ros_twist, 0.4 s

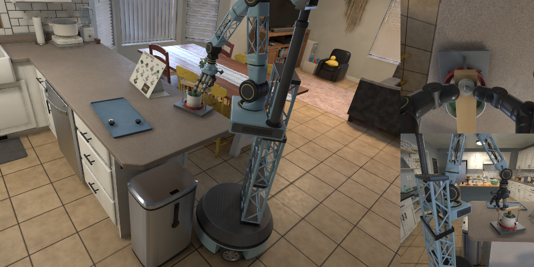R 352 -273 211, 3 4 -100, 49 87 5, 18, tips 0 -23 158, 30 107 170, 0 18 161, -30 106 170. Base. Camera 248 1515 923, 6 -85 -52, -99 -13 10

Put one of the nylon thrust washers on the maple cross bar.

twist: {linear: {x: 0.000, y: 0.000, z: 0.004}, angular: {x: 0.00, y: 0.00, z: 0.00}}
gripper: {position: 0.028}
thumb: {thumb_x: 0.000, thumb_y: -0.011, thumb_z: 0.000}
index: {index_x: 0.000, index_y: 0.022, index_z: -0.016}
middle: {middle_x: 0.000, middle_y: 0.016, middle_z: 0.000}
ring: {ring_x: 0.000, ring_y: 0.025, ring_z: -0.017}
cmd_vel: {linear: {x: 0.000, y: 0.000}, angular: {z: 0.000}}
